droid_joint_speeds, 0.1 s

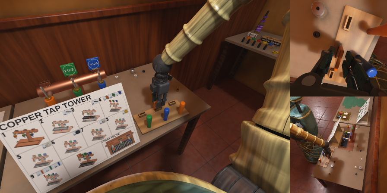R joints 153 28 5 129 -52 -35 -55, 558 -304 800, 0 0 -100, -100 -6 0, 33. Torso joints 469. Base. Camera 126 -34 1322, 66 -29 -69, -40 -92 0

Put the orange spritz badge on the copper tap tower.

[-0.01, 0.00, 0.00, -0.01, 0.00, 0.00, 0.00, 0.70, 0.000, 0.000, 0.000, 0.00]
